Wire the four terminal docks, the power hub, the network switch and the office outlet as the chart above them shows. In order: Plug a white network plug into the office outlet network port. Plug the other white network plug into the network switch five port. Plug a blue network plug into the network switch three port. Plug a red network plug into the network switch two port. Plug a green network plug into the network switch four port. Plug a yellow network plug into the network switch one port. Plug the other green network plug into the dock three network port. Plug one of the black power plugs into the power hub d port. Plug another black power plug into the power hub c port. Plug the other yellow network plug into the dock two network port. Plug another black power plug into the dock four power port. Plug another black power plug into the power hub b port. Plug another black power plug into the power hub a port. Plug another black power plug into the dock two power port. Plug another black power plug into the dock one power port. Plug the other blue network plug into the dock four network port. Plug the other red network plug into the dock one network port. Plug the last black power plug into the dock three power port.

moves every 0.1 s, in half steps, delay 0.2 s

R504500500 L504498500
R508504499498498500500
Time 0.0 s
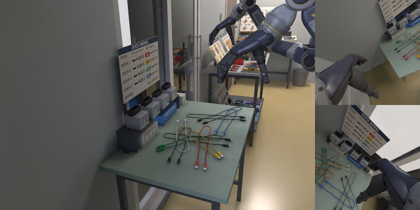C522 R588560595500600500407500536096t515488623i521606624m504606625r487607622l472604602e660565610 L559555418500600500593500464096t515512623i521394624m504394625r487393622l472396602e621562374

R516512497498496502500e517510508 L502498500
R530528497494492503500e545524518
R545546496489488505500e570538524
R561564493484482505500e596548525
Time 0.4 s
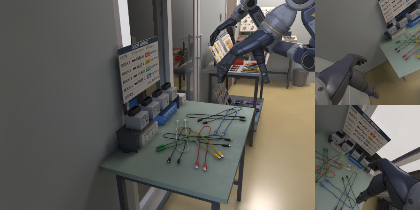C522 R590562594499600499406500534096t515488623i521606624m504606625r487607622l472604602e661567611 L559555418500600500593500464096t515512623i521394624m504394625r487393622l472396602e621562374

R573578491482478504500e601572517
R577582489480478504500e584598504
R577584489478476502500e567612488
R576584487478476502500e566612476
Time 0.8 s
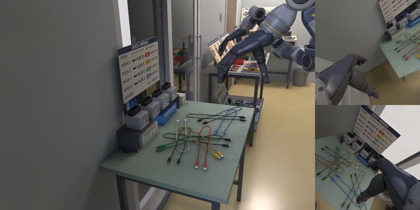C522 R603577592497599487402500520096t515488623i521606624m504606625r487607622l472604602e680578616 L559555418500600500593500464096t515512623i521394624m504394625r487393622l472396602e621562374

R576586487480476502500e577600465
R569576488482478500500e576574463
R561564489484482499500e558562461
R547550492488486499500e533552465
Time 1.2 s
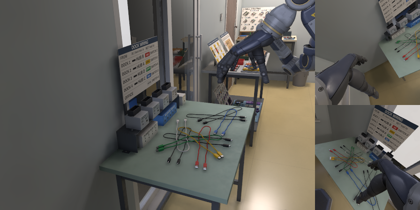C522 R619596589499596471400499503096t515488623i521606624m504606625r487607622l472604602e697602611 L559555418500600500593500464096t515512623i521394624m504394625r487393622l472396602e621562374

R528532497492490499500e518534476
R514516497
R506504499498498500500
hold
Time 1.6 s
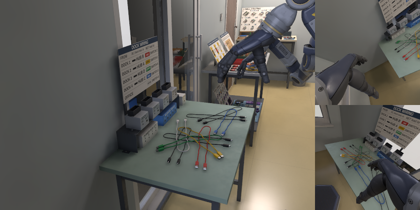C522 R628605587502593463400500493096t515488623i521606624m504606625r487607622l472604602e706613603 L559555418500600500593500464096t515512623i521394624m504394625r487393622l472396602e621562374

hold
R502500500
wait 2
R504500500
hold
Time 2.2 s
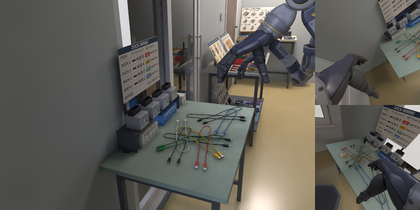C522 R628606587502593463400500493096t515488623i521606624m504606625r487607622l472604602e706614602 L559555418500600500593500464096t515512623i521394624m504394625r487393622l472396602e621562374

hold
hold
B501498499
B502492498
B505484496
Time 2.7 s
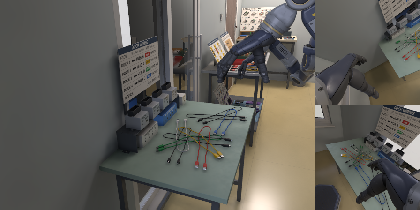C522 R629606587502593463400500493096t515488623i521606624m504606625r487607622l472604602e707614602 L559555418500600500593500464096t515512623i521394624m504394625r487393622l472396602e621562374

B507477493
B509469490
B511462489
B514456487
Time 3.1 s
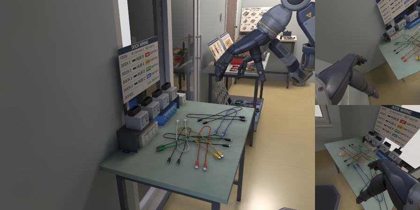C522 R630606594502593463400500494096t515488623i521606624m504606625r487607622l472604602e708614609 L559555425500600500593500463096t515512623i521394624m504394625r487393622l472396602e620562382

B515451485
B516446484
B517441483
B518438481
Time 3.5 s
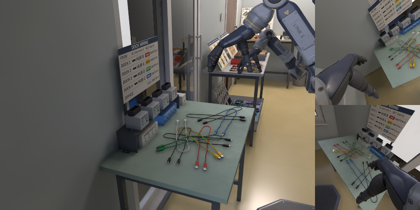C522 R636606616500593463400500498096t515488623i521606624m504606625r487607622l472604602e715614627 L558555451500600500591500459096t515512623i521394624m504394625r487393622l472396602e617562404

B519436480
B519434480
B520433480
B520433480
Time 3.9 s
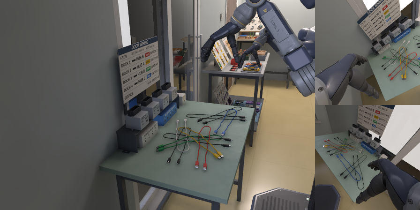C522 R646606647498593463400500504096t515488623i521606624m504606625r487607622l472604602e726614653 L559555487500600500589500454096t515512623i521394624m504394625r487393622l472396602e615562436

B519435481
B518437482
B518440482
B517444483
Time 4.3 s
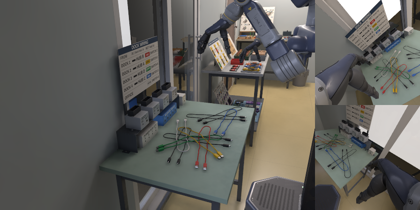C522 R659606680496593463400500510096t515488623i521606624m504606625r487607622l472604602e739614681 L562555525500600500586500449096t515512623i521394624m504394625r487393622l472396602e615562471

B515449484
B513454486
B512460488
B510467490
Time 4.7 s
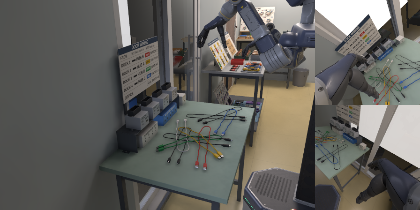C522 R672606708494593463401500515096t515488623i521606624m504606625r487607622l472604602e751614704 L567555558500600500583500444096t515512623i521394624m504394625r487393622l472396602e617562501

B508474492
B506482495
B503489497
hold
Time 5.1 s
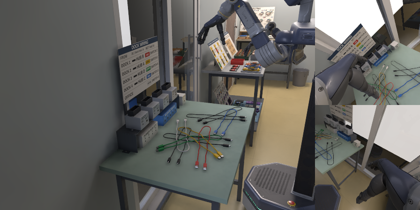C522 R681606724493593463402499518096t515488623i521606624m504606625r487607622l472604602e760614718 L571555578500600499581500442096t515512623i521394624m504394625r487393622l472396602e619562519

hold
hold
hold
hold
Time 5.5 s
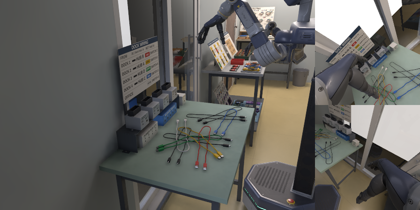C522 R682606726493593463402499519096t515488623i521606624m504606625r487607622l472604602e761614720 L572555581500600500581500441096t515512623i521394624m504394625r487393622l472396602e620562522

hold
hold
hold
hold
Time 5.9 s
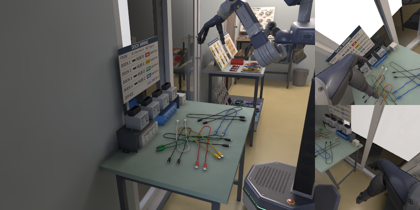C522 R682606726493593463402500519096t515488623i521606624m504606625r487607622l472604602e761614720 L571555581500600500581500441096t515512623i521394624m504394625r487393622l472396602e619562522

R502506498e500506500 L502506498e500506500
R502518500e500518500 L502518500e498518500
R502526500e498526502 L502526500e498528502
R502522500e498524502 L502522500e498524502
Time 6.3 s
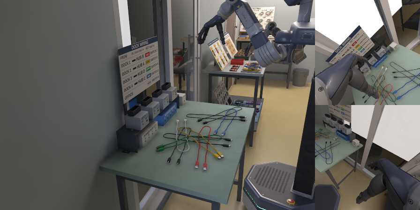C522 R682607726493593463402500519096t515488623i521606624m504606625r487607622l472604602e761615720 L571556580500600500581500441096t515512623i521394624m504394625r487393622l472396602e620563522

R502510498e500512502 L502510498
hold
R502500498
hold
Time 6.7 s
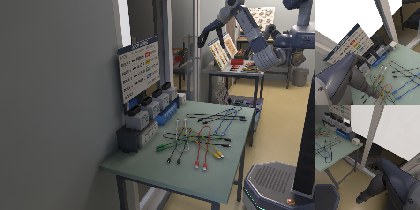C522 R682611726493593463402500519096t515488623i521606624m504606625r487607622l472604602e761619720 L571560581500600500581500441096t515512623i521394624m504394625r487393622l472396602e619567522

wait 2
Li499500500m500507500r500502500
Li497500500m500533494r500520501l501508504
Li495500500m501555473r501551487l503537506
Li495500500m502550457r502562457l507561486
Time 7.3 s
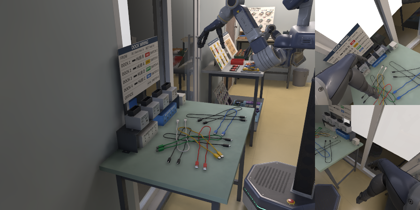C522 R682611726493593463402500519096t515488623i521606624m504606625r487607622l472604602e761619720 L571560581500600500581500441096t515512623i521394624m504395625r487394622l472396602e619567522

Lm502527461r502541448l506552460
Lr502514463l504525456
Lm500502493r501501487
Lm500500495l500500492
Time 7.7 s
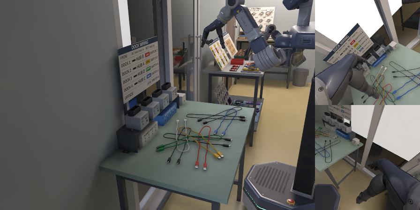C522 R682611726493593463402500519096t515488623i521606624m504606625r487607622l472604602e761619720 L571560581500600500581500441072t515512623i515395624m506455585r489459583l478457589e619567522

Lr500499496l500500495
hold
L500506500t500492502i500514502e504500496
L496516502502498498500t500488502i500517502e515498489
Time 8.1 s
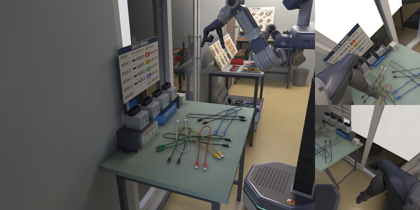C522 R682611726493593463402500519096t515488623i521606624m504606625r487607622l472604602e761619720 L571560581500600500581500441072t515512623i515395624m506456575r490460569l479461562e619567522

L488538505506494497500t500488501i500515501e517510486
L479564508511490495500t500489500i500511500
L471586509513488491500t500491500i500511500
L465602511515486489500t500490500i500511500
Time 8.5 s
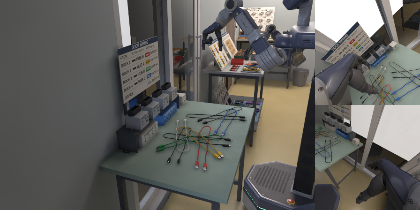C522 R682611726493593463402500519096t515488623i521606624m504606625r487607622l472604602e761619720 L570565581502600502582500443053t515501625i515411626m506456575r490459566l478461560e622568520

L463610515517484491500t500490500i500511500
L463612515519484492500t500491500i500511500
L463612513519484492500t500491500i500506500
L463612513517484493500t500491500i500504500
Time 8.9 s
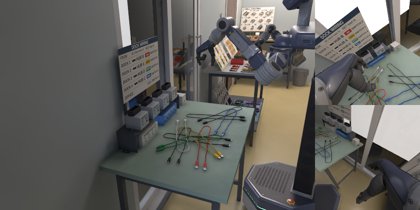C522 R682611726493593463402500519096t515488623i521606624m504606625r487607622l472604602e761619720 L562586585508599513588499452034t515489625i515424626m506456574r490459566l478461560e621585520

L463612515517484493500t500497500i500503500e517580514
L463612515519484494500t500490498i501514497m500500499r500500499l501500499e520576518
L463612513518482496500t500496500i500501500m500500499r500500501l501500500e522578524
L463612513518482496500t501489498i501507498r500500499l500500499e522576528
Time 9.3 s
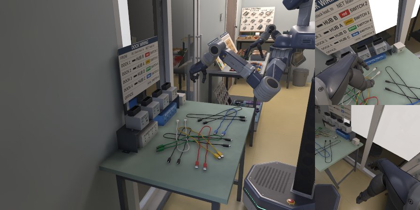C522 R682611726493593463402500519096t515488623i521606624m504606625r487607622l472604602e761619720 L554611589512595528593499462021t515479625i515431626m506456574r490459566l478461560e623604522

L463612513518484496500t500500501i499493501m500500501r500500501l500500501e521572532
L463612513518484498500t499501500e521566536
L467610513518484498500i499494501e521560538
L471606513516486497500e517552538
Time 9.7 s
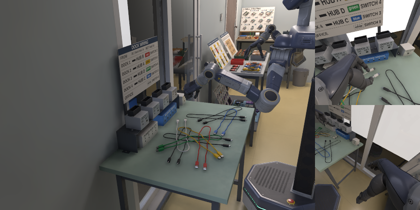C522 R682611726493593463402500519096t515488623i521606624m504606625r487607622l472604602e761619720 L545636593512589543597499474009t516471624i516438624m506456574r490460565l479461559e628621529

L477596514512488499500e513542535
L485582515508492501500
L493562511504494500500
L499542508
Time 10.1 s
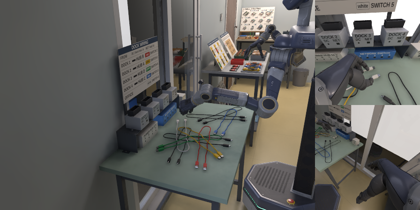C522 R682611726493593463402500519096t515488623i521606624m504606625r487607622l472604602e761619720 L538660597509583555599499484015t515474624i515433625m506456575r490460566l479461560e631632537

L502524504
hold
hold
hold
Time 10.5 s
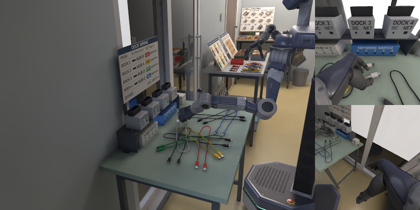C522 R682611726493593463402500519096t515488623i521606624m504606625r487607622l472604602e761619720 L537670599508582557599500487015t515474624i515433625m506456575r490460566l479461560e633636541

hold
hold
L502496498
hold
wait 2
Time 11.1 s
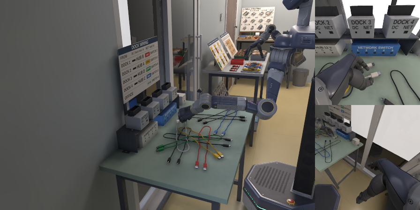C522 R682611726493593463402500519096t515488623i521606624m504606625r487607622l472604602e761619720 L537670599508582557599500487015t515474624i515433625m506456575r490460566l479461560e633636541

L503510508496500502500
L505522516492500501500t500496500i500504500
L504526520492498501500t500495500i500505500
L503524516492498501500i500505500
